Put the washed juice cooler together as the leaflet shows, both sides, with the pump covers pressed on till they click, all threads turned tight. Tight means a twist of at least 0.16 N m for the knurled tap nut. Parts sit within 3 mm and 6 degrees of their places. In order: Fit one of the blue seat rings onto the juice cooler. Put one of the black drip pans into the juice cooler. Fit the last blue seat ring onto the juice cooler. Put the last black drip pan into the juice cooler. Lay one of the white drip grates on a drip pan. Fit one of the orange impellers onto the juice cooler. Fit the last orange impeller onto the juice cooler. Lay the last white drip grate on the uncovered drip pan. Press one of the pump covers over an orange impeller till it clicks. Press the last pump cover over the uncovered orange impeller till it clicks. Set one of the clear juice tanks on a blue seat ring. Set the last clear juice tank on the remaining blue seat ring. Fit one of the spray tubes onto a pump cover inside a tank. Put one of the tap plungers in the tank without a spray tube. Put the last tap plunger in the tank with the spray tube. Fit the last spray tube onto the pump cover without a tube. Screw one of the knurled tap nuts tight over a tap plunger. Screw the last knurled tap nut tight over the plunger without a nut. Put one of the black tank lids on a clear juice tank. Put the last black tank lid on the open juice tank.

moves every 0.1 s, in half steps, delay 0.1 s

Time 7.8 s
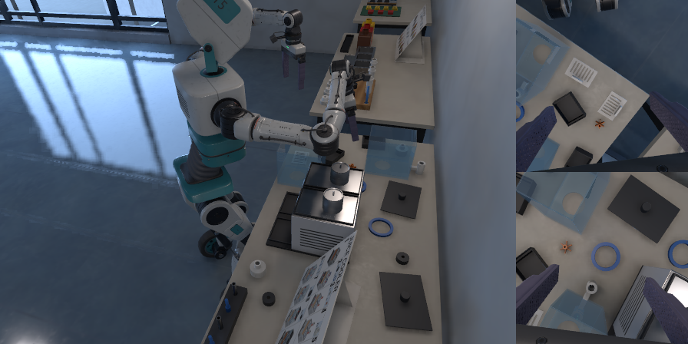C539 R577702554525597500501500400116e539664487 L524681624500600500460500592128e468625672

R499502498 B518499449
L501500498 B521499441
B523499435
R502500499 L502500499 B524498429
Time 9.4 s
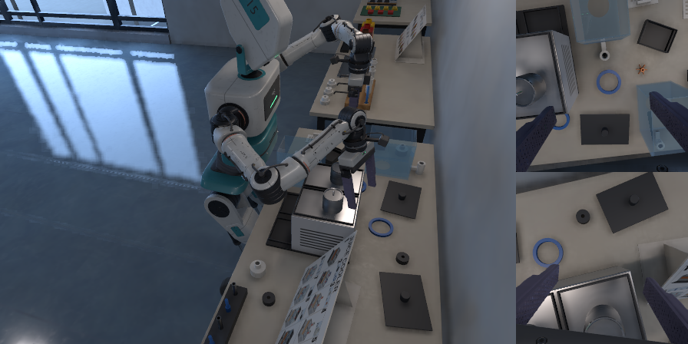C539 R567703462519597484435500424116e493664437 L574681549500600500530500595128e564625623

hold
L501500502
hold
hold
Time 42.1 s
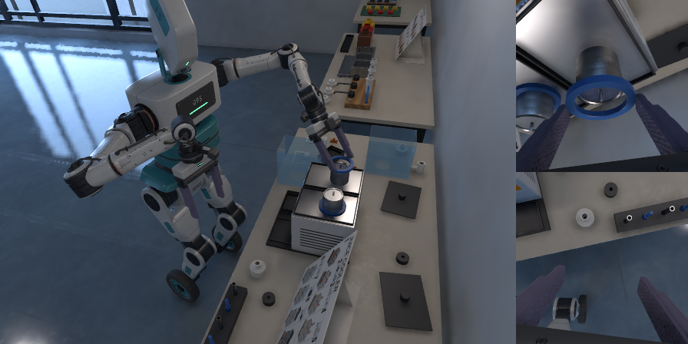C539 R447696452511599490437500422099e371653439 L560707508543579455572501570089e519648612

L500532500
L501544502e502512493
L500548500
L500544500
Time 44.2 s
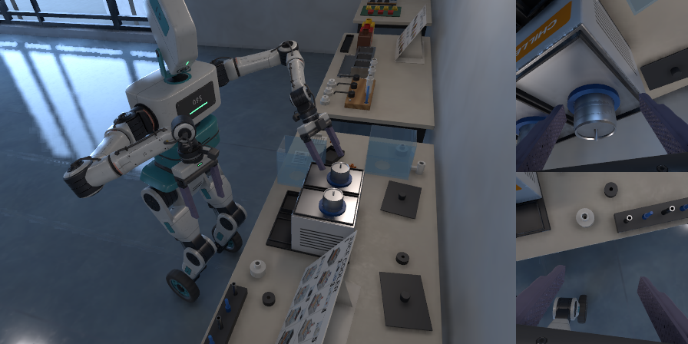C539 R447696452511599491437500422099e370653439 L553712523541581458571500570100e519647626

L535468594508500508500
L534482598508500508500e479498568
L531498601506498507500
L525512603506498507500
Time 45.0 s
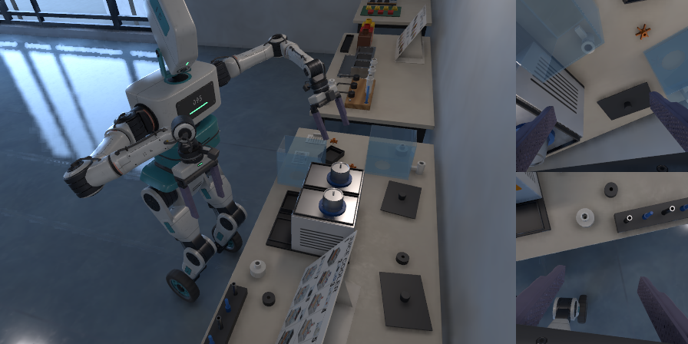C539 R447696452511599491437500422099e370653439 L564710567534588467570500571128e508652657

L512542600508498506500
L513548596508498506500
L511558588508498506500
L510572576506498507500
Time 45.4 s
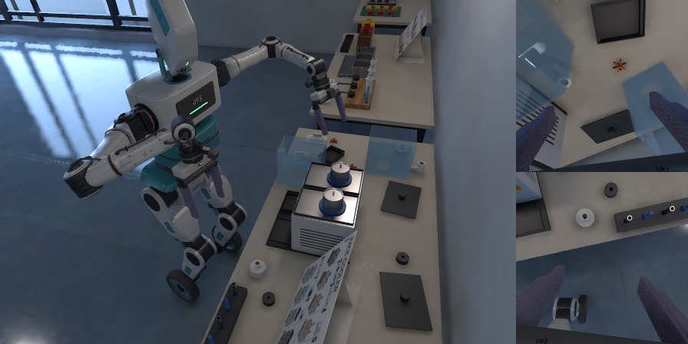C539 R447696452511599491437500422099e370653439 L566719589530591471569500572128e501658668

L508586560505500505500
L505596542507500504500e501508498
L502600524508498506500e514504484
L501600510505498505500e521506476
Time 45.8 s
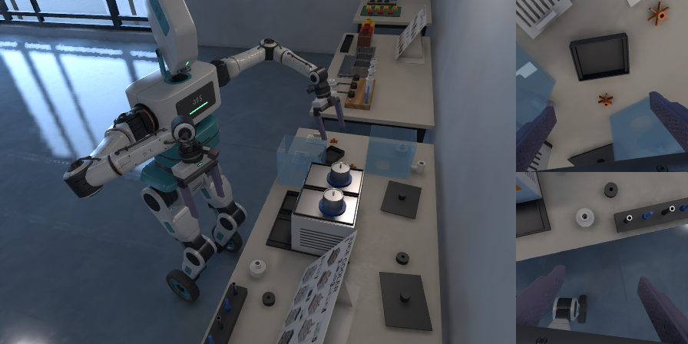C539 R447696452511599490437500422099e370653439 L568738603526593475569500572128e498661671

L499586502503498503500e523510477
L498562501502498501500e518508483
L498536501e511506487
L500514500500500500500
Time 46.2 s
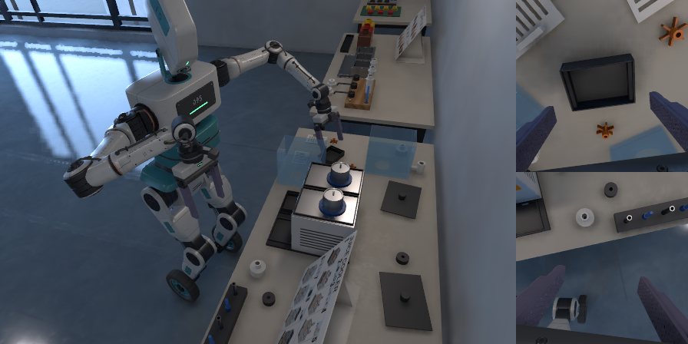C539 R447696452511599490437500422099e370653439 L568757604523595479568500573128e503663666

hold
hold
hold
hold
L501518498
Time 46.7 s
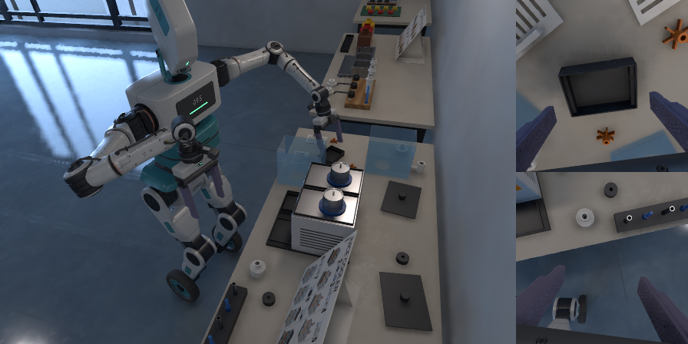C539 R447696452511599490437500422099e371653439 L568758604523595479568500573128e503663666

L501538498
L500548500
L501542502
L500524500
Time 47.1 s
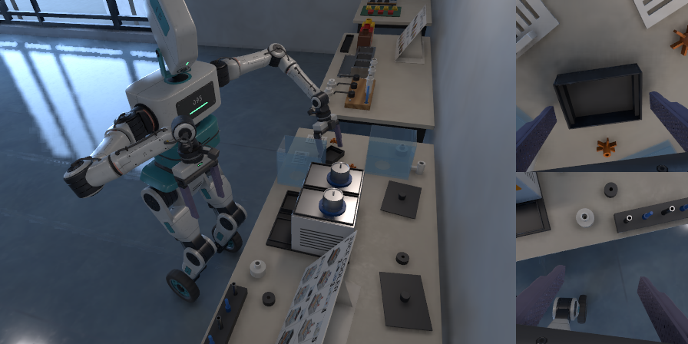C539 R447696452511599490437500422099e371653439 L568766604523595479568500573128e505664663

hold
L500500500
L500500500500502500460
L500500500500502500460
L500500500500500500460
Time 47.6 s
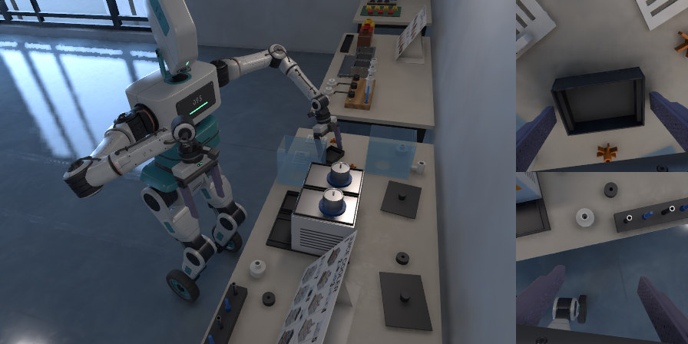C539 R447696452511599490437500422099e371653439 L568768604523595479569500573128e506665662

L500500500500498500460
L500500500500500500460
L500500500500500500490
L500500500500500500490
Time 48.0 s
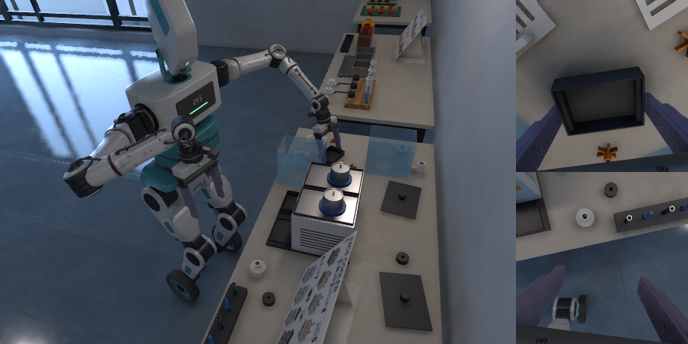C539 R447696452511599490437500422099e371653439 L568768604523595479568500573109e506665662

L498500501500500500490
hold
L500500500
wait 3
L498482499
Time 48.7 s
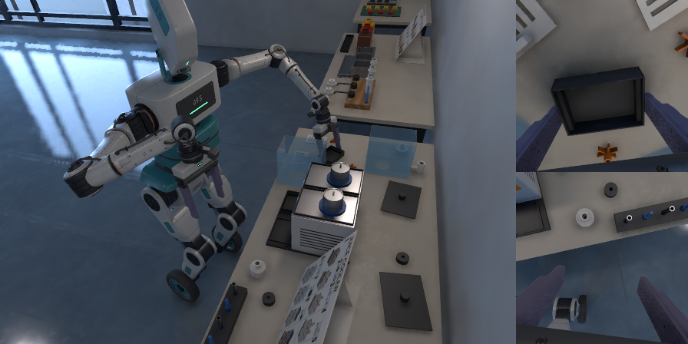C539 R447696452511599490437500422099e371653439 L568768604523595479568500573109e506665662

L495458497
L488432495
L479414491
L477404490
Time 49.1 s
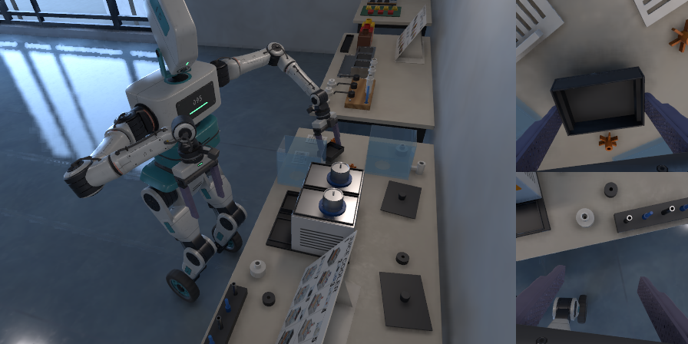C539 R447696452511599490437500422099e371653439 L567760603523595479568500573109e503664666

L475400490
L475398490501496502500
L474400488501492502500
L472402481501490502500
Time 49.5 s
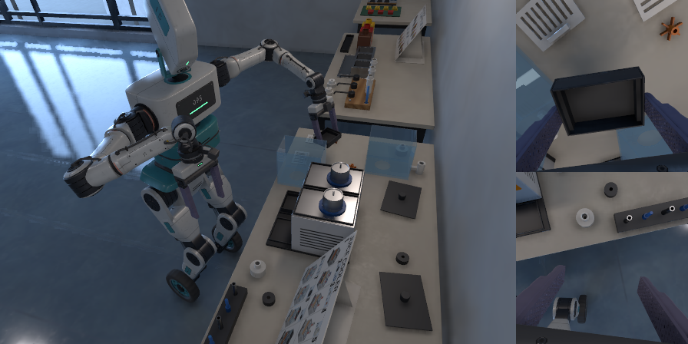C539 R447696452511599490437500422099e371653439 L561738601524595479567500574109e498661672

L468406471501488502500e501480496
L461418454500488500500e514476484
L454436438500488500500e524474473
L450460422501488502500e534466458
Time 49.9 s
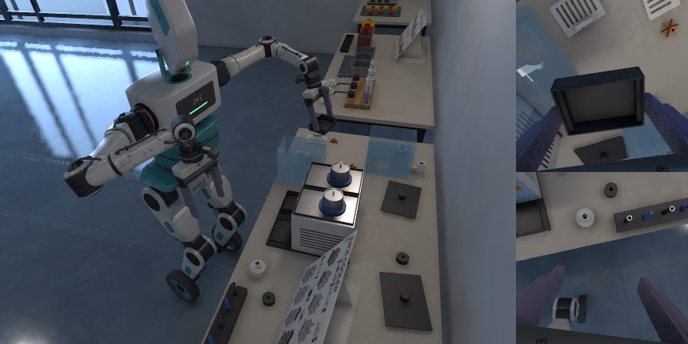C539 R447696452511599490437500422099e371653439 L554717595525595481561500580109e498657672

L452478411499488502500
L453496409498488501500
L453506409500488500500
L453508407500488500500
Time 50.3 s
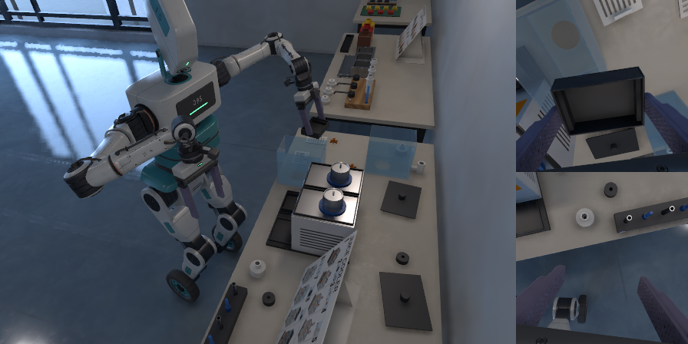C539 R447696452511599490437500422099e371653439 L543712576527595484552500585109e507650660

L451510408498490501500
L451512410498490501500e532476409
L450514412498488501500e526478402
L444520414498488501500e519484400
